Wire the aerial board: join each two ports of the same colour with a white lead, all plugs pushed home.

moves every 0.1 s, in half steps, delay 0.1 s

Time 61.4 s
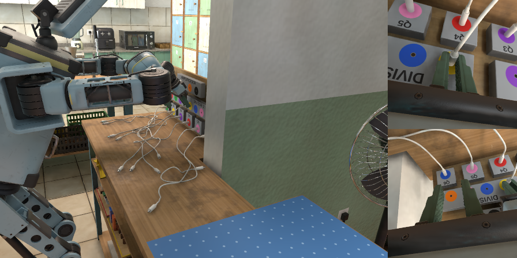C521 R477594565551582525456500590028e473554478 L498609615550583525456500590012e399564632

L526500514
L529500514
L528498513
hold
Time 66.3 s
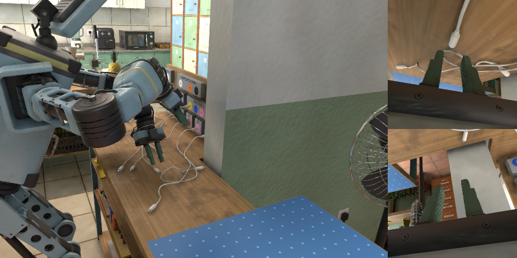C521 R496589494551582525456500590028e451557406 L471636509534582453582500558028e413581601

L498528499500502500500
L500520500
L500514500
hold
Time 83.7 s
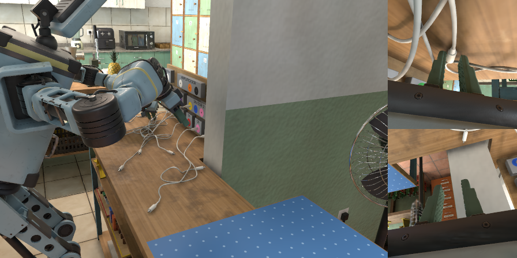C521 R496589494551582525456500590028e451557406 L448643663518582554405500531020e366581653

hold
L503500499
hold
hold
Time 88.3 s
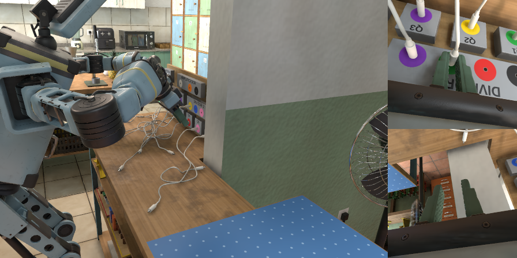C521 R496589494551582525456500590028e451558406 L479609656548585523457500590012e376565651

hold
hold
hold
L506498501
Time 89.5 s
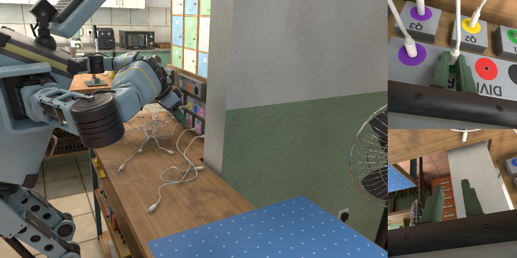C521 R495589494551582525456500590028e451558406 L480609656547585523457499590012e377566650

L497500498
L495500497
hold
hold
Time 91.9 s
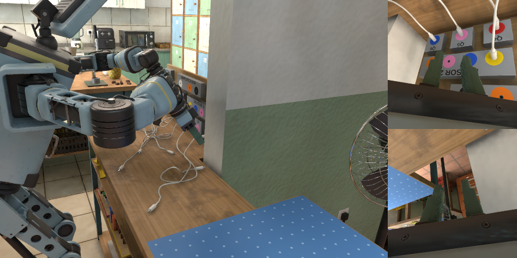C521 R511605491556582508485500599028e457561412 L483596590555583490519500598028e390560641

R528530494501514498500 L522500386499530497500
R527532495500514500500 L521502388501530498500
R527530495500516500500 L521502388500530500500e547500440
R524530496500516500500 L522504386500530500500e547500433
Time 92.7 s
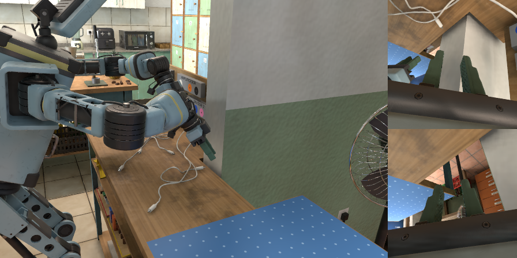C521 R522618489557582496508500600028e461566419 L493597540545582465562500578028e411562614

R513528499 L515514420501524498500
R508520498 L512516444501510498500
R503512499 L505510473
L500504493498500499500
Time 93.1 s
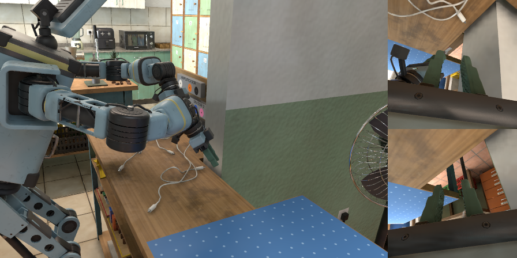C521 R524623489557582494512500599028e463568422 L495600524539582459573499569028e416564599

hold
hold
hold
B500504500
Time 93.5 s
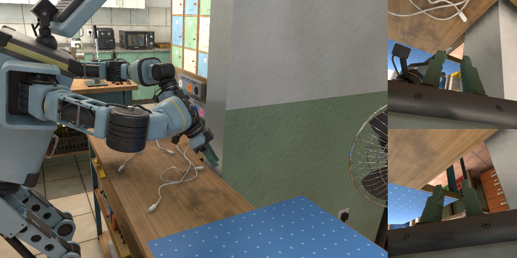C521 R524624489557582494511500599028e463568422 L495600524540582458573500569028e416565598

B500511500
B500518501
B501524501
B501529501
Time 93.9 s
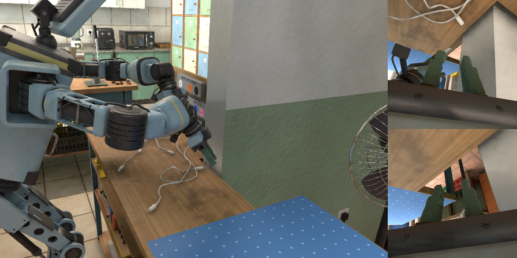C521 R522624494557582494511500599028e461568425 L493600529540582458573500569028e414565602

B501531501
B501532502
B501532502
B500529501
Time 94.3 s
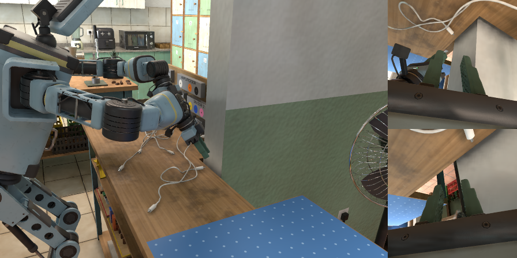C521 R516624507557582494511500599028e456568438 L487600542540582459572500569028e409565615

B500525501
B500519501
L502500497 B500512500
B500505500
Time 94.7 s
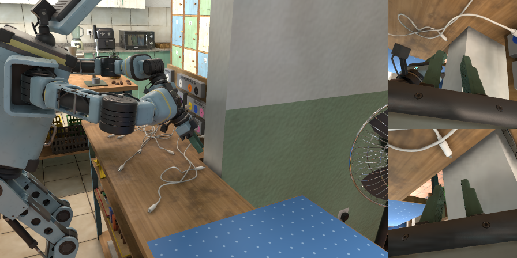C521 R512623517557582494510500599028e451568449 L483600552540582458572500569028e403565625

hold
hold
hold
hold
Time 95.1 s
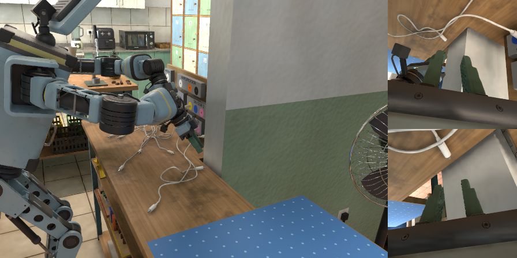C521 R512624517557582494510500599028e451568450 L483600552540582459572500569028e403565626

L500524500
L499552497
L499580497
L498596499500502500500
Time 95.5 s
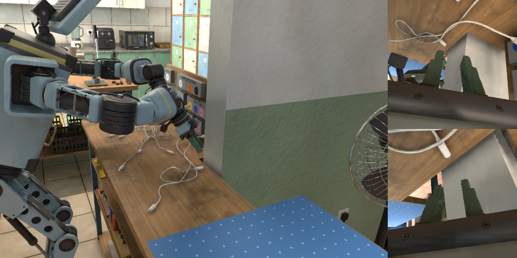C521 R512624517557582494510500599028e451568450 L483607552540582459572500569028e403568626

L498606499e493552493
L499600497e492548490
L501582498e495540490
L500560500e493532493
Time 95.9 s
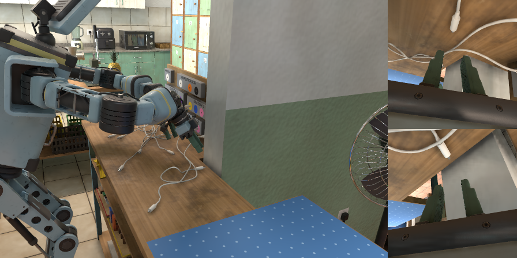C521 R512624517557582494510500599028e451568450 L482629552540582458573500569028e401579624

L500528500
L498508499
hold
hold
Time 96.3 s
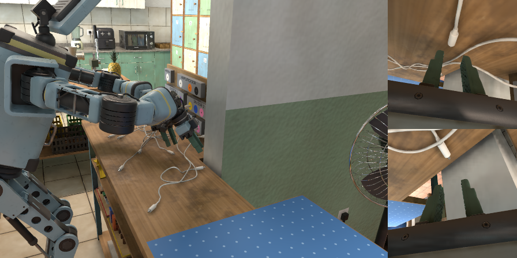C521 R512624517557582494510500599028e451568450 L482635551540582458573500569028e400584623

R498522499500488500500
R495542497500476500500
R494552494500470500500
R495546497500472500500
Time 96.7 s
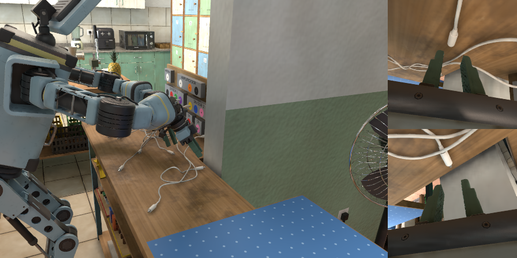C521 R511630517557582501499500600028e449570448 L482635552540582458573500569028e400584623

R497530498500482500500
hold
hold
hold
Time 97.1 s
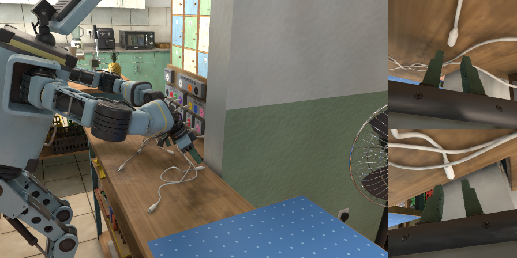C521 R511635517557582507488500599028e447571445 L482635552540582458573500569028e400584623

R512516500501500491489 L497518498
R523532500502500482500 L492532497
R516536501 L494526499
R503526502 L498508499
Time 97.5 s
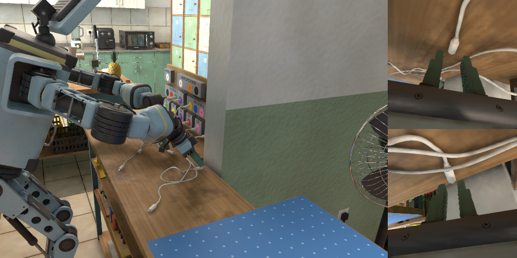C521 R513639517562578508488500599017e447573445 L481639551540582458573500569028e400586623

R493516500
R487506499 L498502499
R483500497 L500512500
R483500497 L500522500
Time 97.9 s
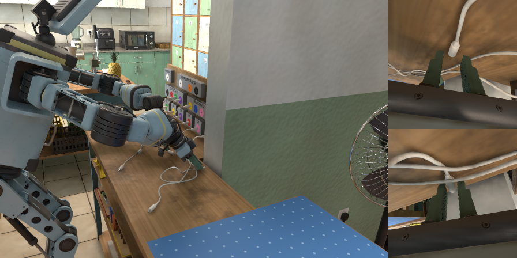C521 R512642517563577508488500599017e447575446 L481640551540582458573500569028e400586623

R491504499 L500522500
R497508501 L500514500
hold
hold
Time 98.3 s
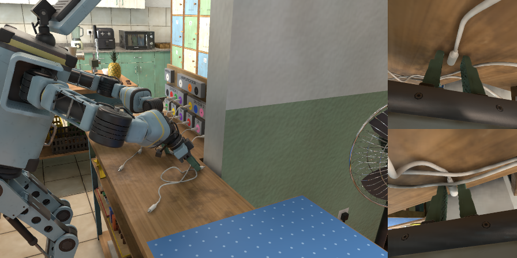C521 R510643517563577508488500599017e446575445 L481643551540582458573500569028e399588622

R500502500500498500491 L502500501500498500472
R500502500500498500491
R501502498500500500492 L500500500
R501502498500500500494
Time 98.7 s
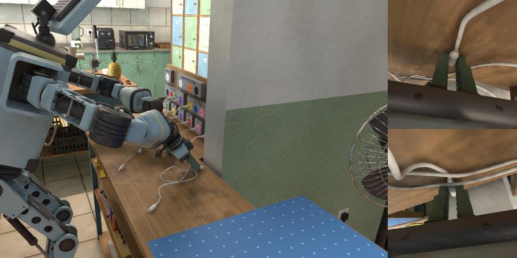C521 R510643517563577509487500599012e446576444 L481643551540582458572500569012e399588622

R501502498500500500494
R501502498500502500494
Re503494502
R501502498500500500500
hold
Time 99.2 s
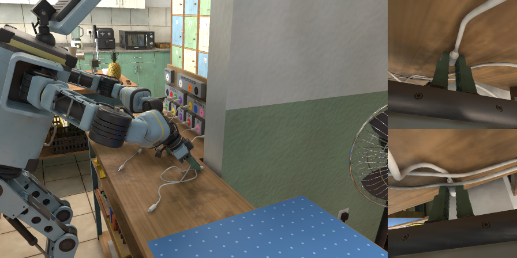C521 R510643517563577508488499599011e446575445 L481643551540582458572500569012e399588622

hold
R500480500 L499474502
R500458504 L497446508e505468522
R495432516 L490422527500492500500e501454543
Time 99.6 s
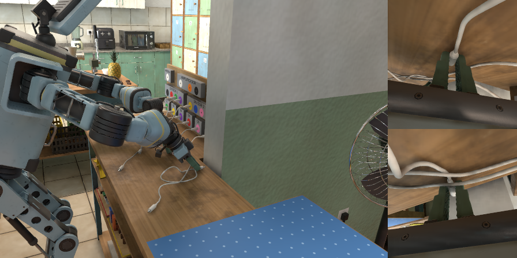C521 R510642516563577508487500599011e446574444 L481642551540582458572500569012e399588623

R488424523499498502500 L483414546500484500500e493454560
R483422539500494504500 L480420566500474500500e484460570
R477430552499490506500 L477436575500466500500e479464572
R473440561499490506500 L474448587500462500500e472468575
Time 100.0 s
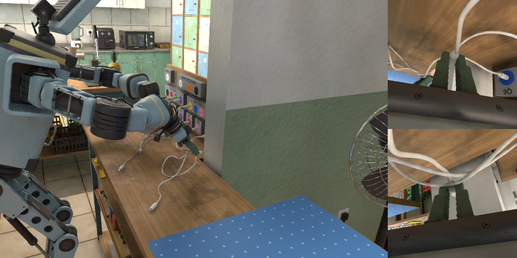C521 R508626522562578510485499599011e447569445 L478624560545582464564499577012e398578635

R469450568499490506500 L470456597500462500500e465474575
R469460572499490506500 L467464602499462502500e459482573
R468464577499490506500 L468470605499464502500e455484568
R467472579499490506500 L468476607500466500500e450486565
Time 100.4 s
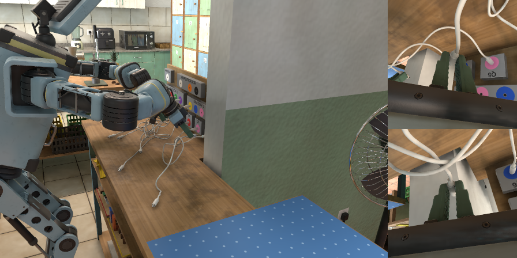C521 R501615536557581513477500597011e453566453 L472614581554581477539500592012e391572651

R468476581499490506500 L468480607500468500500e447488561
R469482584499490506500 L468486607500468500500e446490556
R469484584499490506500 L469488610500466500500e447492551
R471486584499492506500 L470488611500466500500e444494548
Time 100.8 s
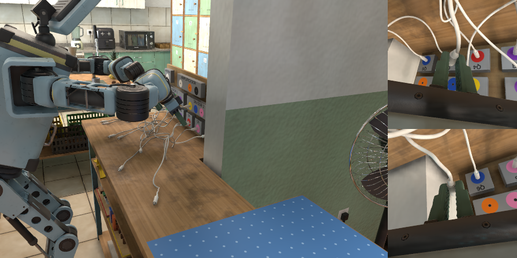C521 R494610554552584516470500595011e459564467 L465610605558581491515500599012e379570665

R473490585499490506500 L472492612500466500500e446494542
R477490589499490506500 L477494613500464500500e449492536
R481494587499490506500 L479498612500464500500e452494531
R488496587499488506500 L486500609500462500500
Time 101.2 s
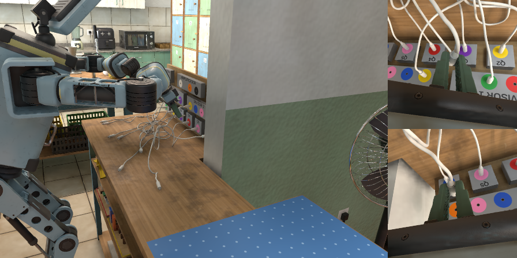C521 R488607572547586519463500593011e462562485 L459608629558581506488501599012e367568674

R496498589499488506500 L493498606502462501500
R512504586499490506500 L506504603501468503500
R528506579498494503500 L520504600500474500500
R535506557499496502500e489496559 L531506576500484500500
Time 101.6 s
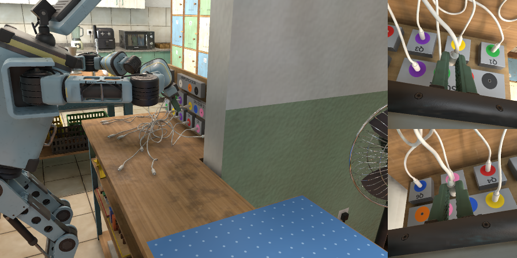C521 R487607591541589520456500590011e462562503 L458608652554582522462500593012e361568678

R533504535 L532506546
R522500514 L523502519
hold
hold
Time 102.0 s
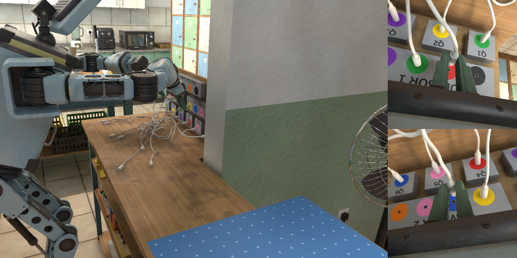C521 R494608600539590521454500589011e460562513 L464609664552582525456500590012e363569677

hold
hold
hold
hold
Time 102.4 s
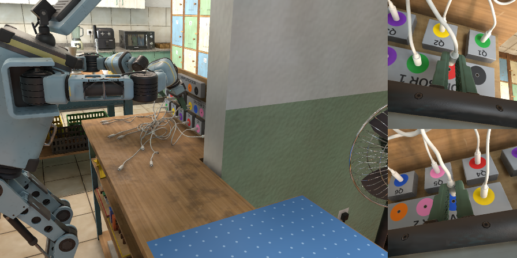C521 R494608600540589521454500589011e460562512 L464609664552581525456500590012e363569677

hold
R514504500 L511500509500502500500
R527506498499500502500 L523502517e511494493
R527506503 L524502515
